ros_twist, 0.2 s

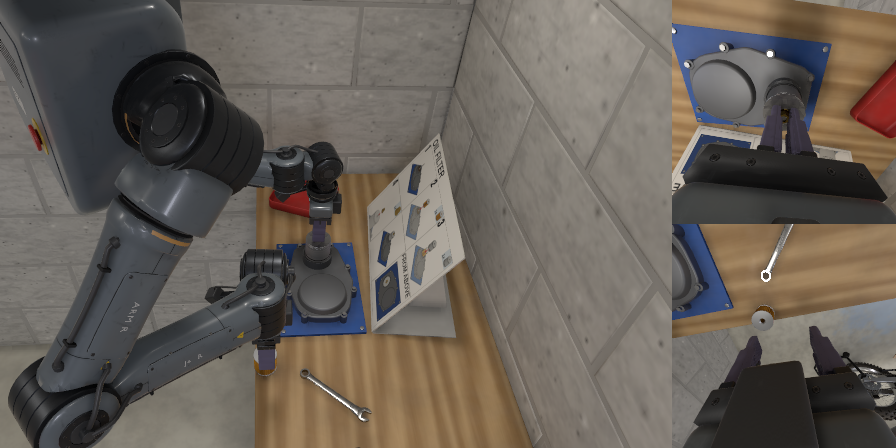R 136 -203 1001, 0 0 -100, -51 -86 0, 70. L 407 11 968, 0 0 -100, 58 82 0, 12. Base. Camera -156 -711 1879, 47 55 -69, 80 -59 7

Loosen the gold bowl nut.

right_twist: {linear: {x: 0.000, y: 0.000, z: 0.000}, angular: {x: 0.00, y: 0.00, z: 0.00}}
right_gripper: {position: 0.070}
left_twist: {linear: {x: 0.001, y: 0.004, z: 0.000}, angular: {x: 0.00, y: 0.00, z: 2.09}}
left_gripper: {position: 0.000}
cmd_vel: {linear: {x: 0.000, y: 0.000}, angular: {z: 0.00}}
